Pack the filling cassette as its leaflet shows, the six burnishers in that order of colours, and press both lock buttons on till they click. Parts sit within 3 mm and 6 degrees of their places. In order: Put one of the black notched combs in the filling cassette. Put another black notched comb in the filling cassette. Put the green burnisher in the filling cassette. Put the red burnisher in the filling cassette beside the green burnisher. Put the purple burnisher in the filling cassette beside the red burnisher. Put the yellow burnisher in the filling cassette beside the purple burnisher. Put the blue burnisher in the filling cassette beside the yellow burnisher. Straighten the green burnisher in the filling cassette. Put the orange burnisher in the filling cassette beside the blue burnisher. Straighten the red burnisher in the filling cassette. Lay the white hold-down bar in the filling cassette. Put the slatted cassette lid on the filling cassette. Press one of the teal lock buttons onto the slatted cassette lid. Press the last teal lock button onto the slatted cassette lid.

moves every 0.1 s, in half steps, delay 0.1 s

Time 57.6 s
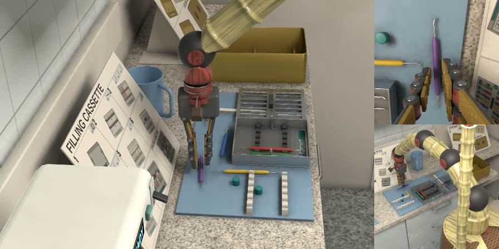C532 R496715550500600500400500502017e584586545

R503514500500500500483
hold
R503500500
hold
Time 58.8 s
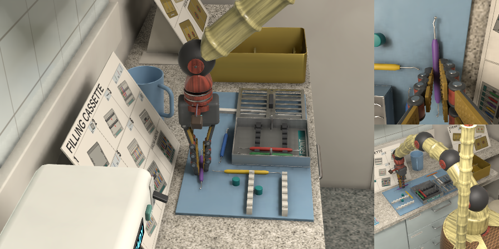C532 R496718550500600500400500502009e583588545

R537428517500460500500
R557444527500442500500
R576468535501432498500
R584490538501428498500
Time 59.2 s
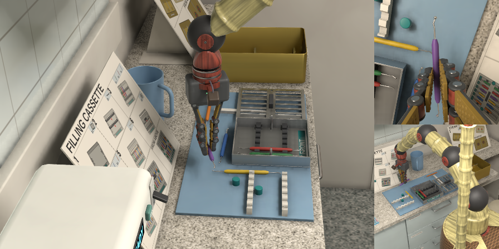C532 R502705553498600500403498476009e590574546

R582496540500428497500
R582498540500428497500
R582496537501426498500
R584496538501426498500
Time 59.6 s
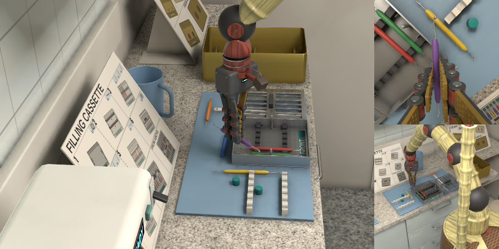C532 R520704562499600500428499431009e598564551

R582500537501428498500
R573518533501434498500
R558534525501442498500
R534538515501464498500
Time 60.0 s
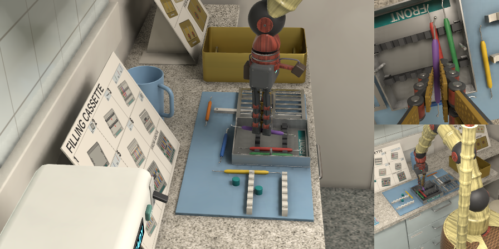C532 R536706569499600500472500404009e605558555

R512528504
R501514498
hold
hold
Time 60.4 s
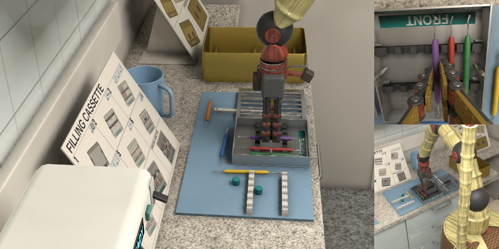C532 R540713571500600500487500401009e604561557

hold
hold
hold
R503504500
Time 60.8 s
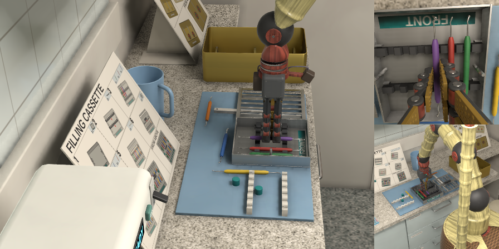C532 R540713571499600500487500401009e604561557

R504512498
R504516498
R503514500500498500510
R503506500500498500504
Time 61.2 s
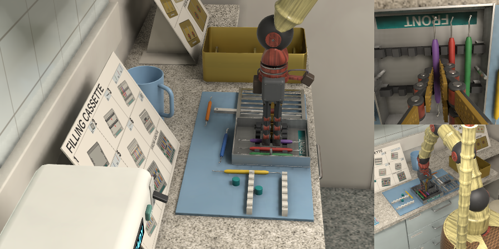C532 R540715571500600500487500401009e603563557

R504500498
hold
hold
hold
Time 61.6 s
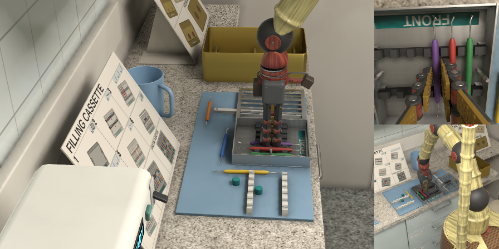C532 R540717571500600500488500401015e602563557

hold
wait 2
R503468500
R498440496500500500503
R482432477
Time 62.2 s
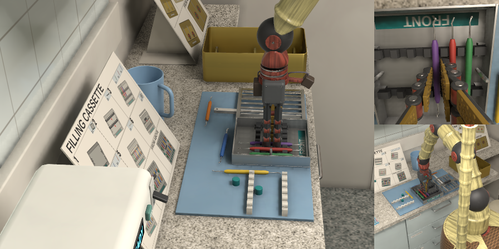C532 R540715571500600500488500401013e603562557

R465448453
R448468435500498500500
R440486429
R441500428
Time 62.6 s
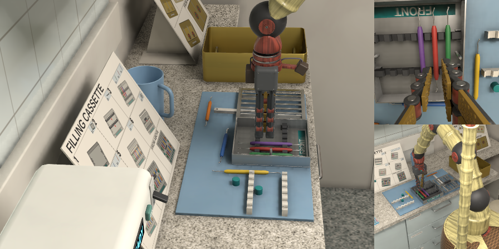C532 R532704561500600500488500401016e602559549

R442502431500498500500
R455512443
R467522457499498502500
R485526477
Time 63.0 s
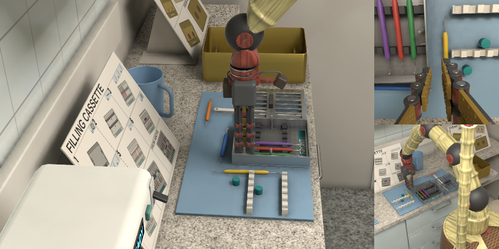C532 R521706549501600501489501401016e597564544

R496520492
R502510501
hold
hold
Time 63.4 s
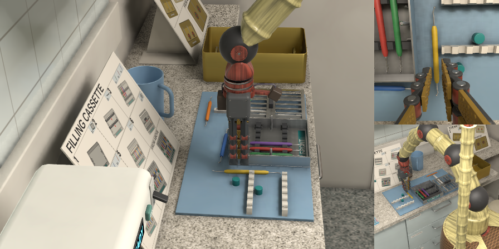C532 R518711546500600500490500401016e595568542

hold
R500510500
R500522500
R500530500
